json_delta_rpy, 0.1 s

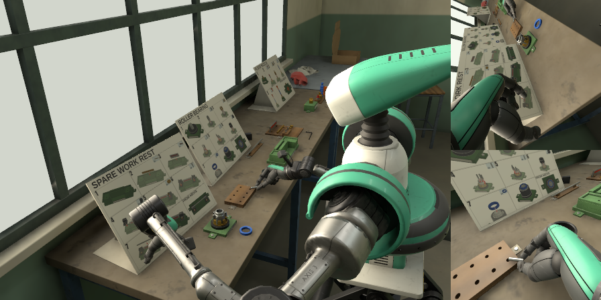R 448 -316 23, 60 38 -70, 58 -82 5, 0, tips 15 38 124, 16 56 126, 7 44 69, -10 41 61, -22 40 55. L 496 283 147, 42 6 -91, -2 100 6, 39, tips 15 -10 125, 15 -83 126, 6 -44 74, -10 -40 66, -22 -39 59. Base. Camera -14 896 782, 40 -81 -42, -90 -43 -3

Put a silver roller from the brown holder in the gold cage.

{"right": {"position": {"x": -0.1, "y": 0.1, "z": 1.2}}}
